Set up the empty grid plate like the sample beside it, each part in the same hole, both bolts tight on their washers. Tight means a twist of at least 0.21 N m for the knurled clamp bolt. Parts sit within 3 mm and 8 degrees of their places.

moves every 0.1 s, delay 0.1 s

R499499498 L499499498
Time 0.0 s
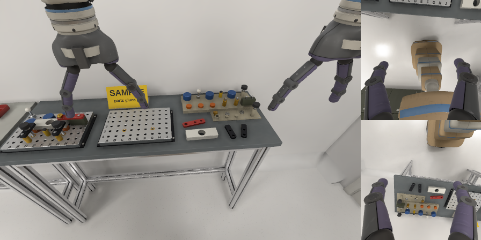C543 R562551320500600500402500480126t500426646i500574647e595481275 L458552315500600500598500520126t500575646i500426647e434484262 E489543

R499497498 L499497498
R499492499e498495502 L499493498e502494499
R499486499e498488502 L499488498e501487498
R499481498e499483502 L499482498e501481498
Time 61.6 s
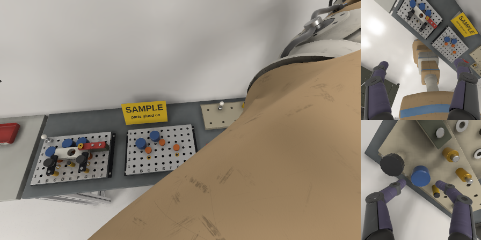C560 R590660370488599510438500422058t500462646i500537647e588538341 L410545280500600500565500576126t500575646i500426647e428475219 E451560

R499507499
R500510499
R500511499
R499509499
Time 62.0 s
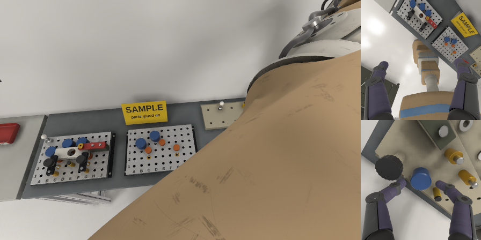C560 R589664370488599510438500422058t500462646i500537647e586542342 L410545280500600499565500576126t500575646i500426647e428475219 E451560

R500505498
hold
hold
hold
Rt500505500i500495500
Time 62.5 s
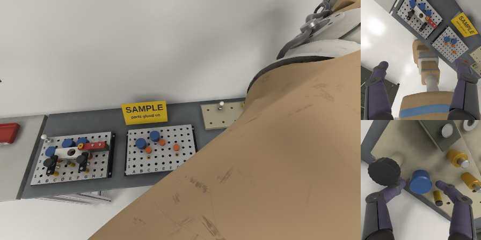C560 R589667370488599510438500422058t500462646i500537647e584545342 L410545280500600499565500576126t500575646i500426647e428475219 E451560

hold
Rt500505500i500495500
Rt500505500i500495500
Rt500505500i500495500
Rt500506500i500495500
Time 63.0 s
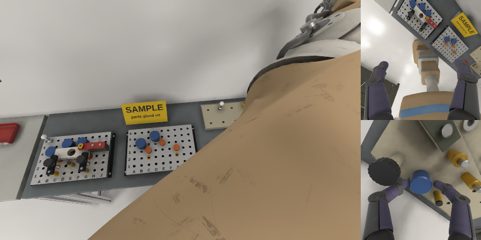C560 R589667370488599510438500422047t500468646i500532647e584545342 L410545280500600499565500576126t500575646i500426647e428475219 E451560

Rt500501500i500495500
Rt500502499i500498499
Rt500506498i500492498
Rt500511497i500486496
Rt500512497i500483495
hold
R500492499t500512497
R500482499
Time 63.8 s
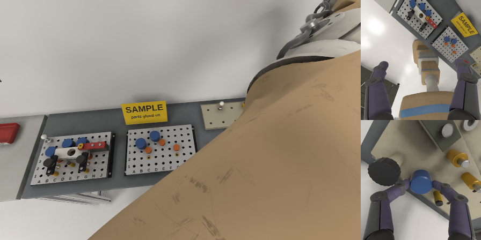C560 R589667370488599510438500422039t500472646i500528646e584545342 L410545280500600499565500576126t500575646i500426647e428475219 E451560

R496471497500498500500
R488461493500496501500
R474463488500493501500
R457473481500491500500
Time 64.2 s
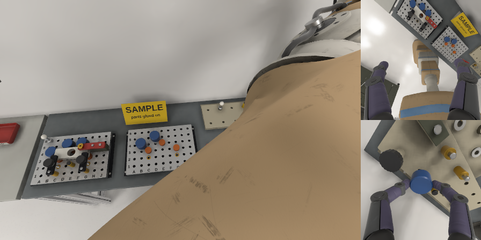C560 R587657369488599510440500420039t500473646i500528646e590534339 L410545279500600499565500576126t500575646i500426647e428475219 E451560

R444485477499490500500
R438493475499489500500
R437498475499488501500
R438499474500487501500
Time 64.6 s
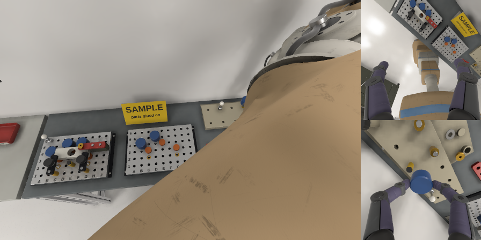C560 R567649361487599508451500413039t500473646i500528646e592529337 L410545280500600499565500576126t500575646i500426647e428475220 E451560

R439500474500487500500
R438500474500487500500
R437499474500486501500
R437499474500486501500e464527520
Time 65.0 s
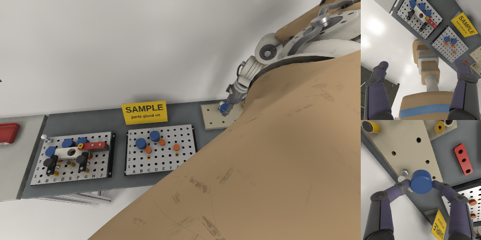C560 R542650351485599505468500405039t500473646i500528646e586536342 L410545280500600499565500576126t500575646i500426647e428475219 E451560

R437499474500486500500
R438499475500487500500
R437500473499487500500
R437500474500488500500
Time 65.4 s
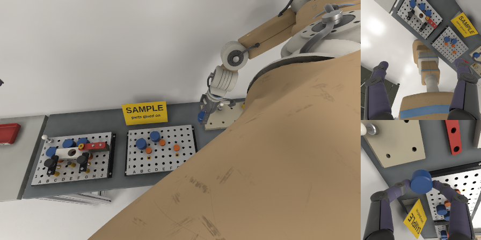C560 R517651340484599502487500401039t500473646i500528646e570548350 L410546280500600499565500576126t500575646i500426647e428475219 E451560

R439501474500489500500
R442504476500490500500
R453509480500490500500
R469514486500492500500e463513495
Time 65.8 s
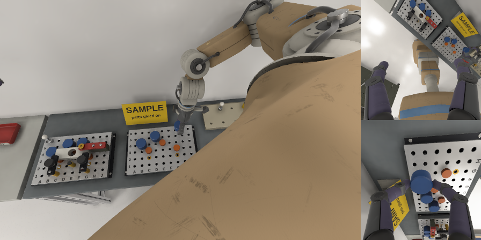C560 R492653330484599499503500400039t500473646i500528646e546559353 L410546280500600499565500576126t500575646i500426647e428475219 E451560

R484516491500494500500
R495512496
R500506498
hold
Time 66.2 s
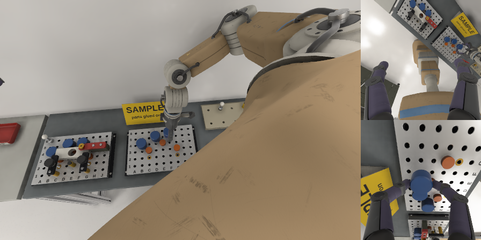C560 R483659326485599497511499401039t500473646i500528646e536563351 L411546280500600499565500576126t500575646i500426647e429475220 E451560

R500499499501500500500
hold
hold
hold
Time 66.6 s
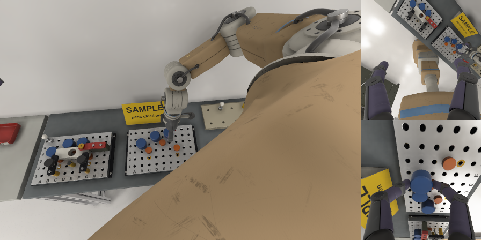C560 R483660326484599498511500401039t500473646i500528646e536563351 L411546280500600499565500576126t500575646i500426647e428475219 E451560

R501500500
R500502501
R500503500
R500504499
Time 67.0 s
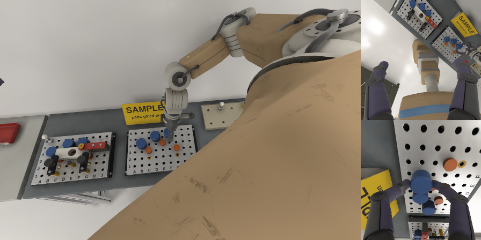C560 R483661327484599498511500401039t500473646i500528646e536564351 L411546280500600499565500576126t500575646i500426647e428475220 E451560

R500504498
R500504498
R501504499
R501504499
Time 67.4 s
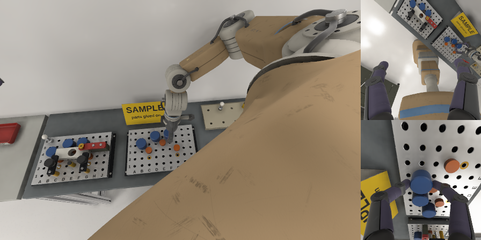C560 R483663327485599498511500401039t500473646i500528646e536565350 L411546280500600499565500576126t500575646i500426647e429475220 E451560

R500504499
R500504499
R500502499
hold
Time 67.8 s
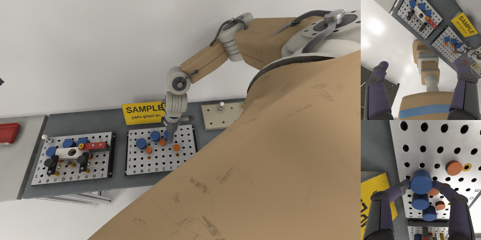C560 R483666327485599498511500401039t500473646i500528646e536566350 L411546280500600499565500576126t500575646i500426647e429475220 E451560

hold
R501499499t500509497i500485496
Rt500504499i500494499
Rt500499500i500501500
R501498499t500497500i500503500
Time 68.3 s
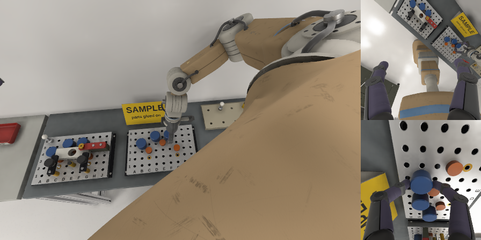C560 R483666327484599498511500401040t500472646i500529646e536566349 L411546280500600499565500576126t500575646i500426647e429475220 E451560

Rt500495500i500504500
Rt500490500i500508500
Rt500493500
Ri500504500
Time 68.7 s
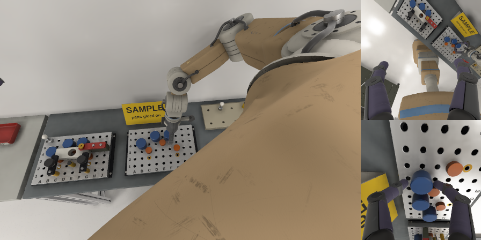C560 R483666327484599498511500401053t500465646i500534647e536566349 L411546280500600499565500576126t500575646i500426647e429475220 E451560

R499498498
R499496498
R500493499
R501488499
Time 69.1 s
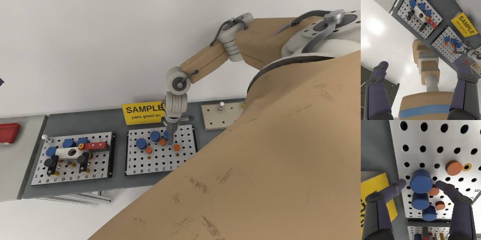C560 R483665327484599498511500401057t500463646i500537646e536566349 L411546280500600499565500576126t500575646i500426647e429475220 E451560

R501484499
R512480494500500499500
R527480487500500498500
R545487480500499497500
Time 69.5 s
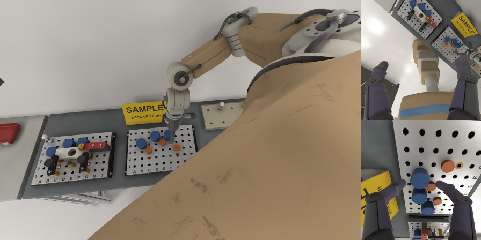C560 R486659326485599498511500401057t500463646i500537646e538564351 L411546280500600499565500576126t500575646i500426647e429475219 E451560

R557495475500499496500
R562501473501499496500e534498497
R563503472501499495500
R563504472500499495500
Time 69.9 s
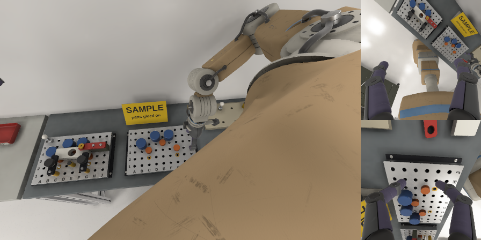C560 R509657317490599499513501401058t500463646i500537646e550562351 L411546280500600499565500576126t500575646i500426647e428475220 E451560

R561504473500499495500
R560506473500499496500
R558508474500500496500
R546511480501500497500
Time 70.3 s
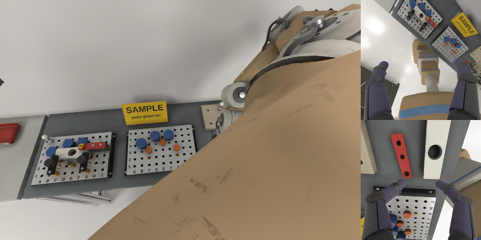C560 R534660306497600499514500401058t500463646i500537646e566561347 L410546280500600499565500576126t500575646i500426647e428475220 E451560

R532515486501499498500
R516514493
R505510497500500500500
R500505499
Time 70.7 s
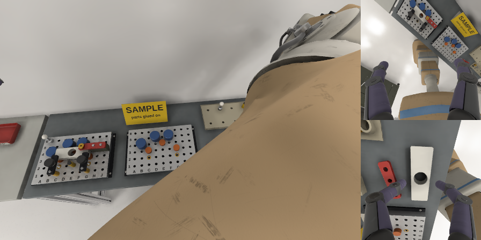C560 R546666302500600500514500401058t500463646i500537646e574562343 L410546280500600499565500576126t500575646i500426647e428475220 E451560

hold
hold
hold
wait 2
R500503498
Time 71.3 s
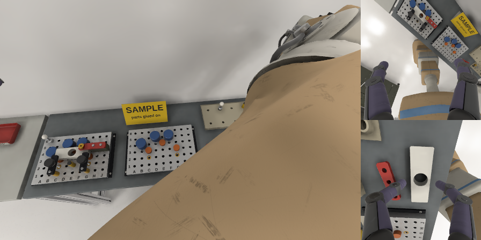C560 R546667302500600500514500401058t500463646i500537646e574563342 L410546280500600499565500576126t500575646i500426647e428475220 E451560

R500507499
R500511499
R500512499
R500509498e492506501
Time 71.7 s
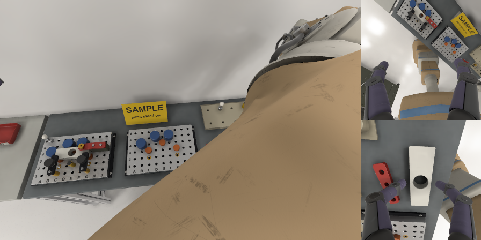C560 R546671302500600500514500401058t500463646i500537646e573565342 L410546280500600499565500576126t500575646i500426647e428475220 E451560

R500505499e494503502
hold
hold
hold
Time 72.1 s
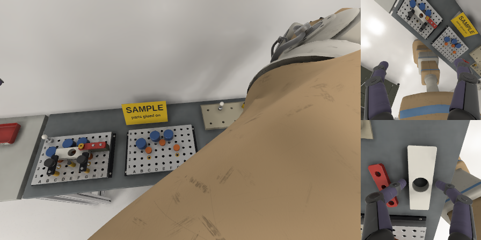C560 R545673302500600500514500401058t500463646i500537646e571567342 L410546280500600499565500576126t500575646i500426647e428475220 E451560

Rt500505500i500495500
hold
Rt500505500i500495500
Rt500505500i500495500
Rt500505500i500495500
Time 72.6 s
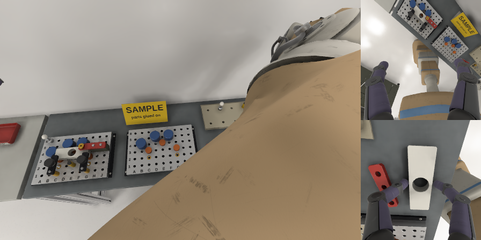C560 R545673302500600500514500401048t500468646i500532647e571567342 L410546280500600499565500576126t500575646i500426647e428475220 E451560

Rt500505500i500495500
Rt500499500i500495500
Rt500503499i500495499
Rt500510497i500486496
Rt500517495i500479493
R500496498t500518495i500477492
R500492498i500476492
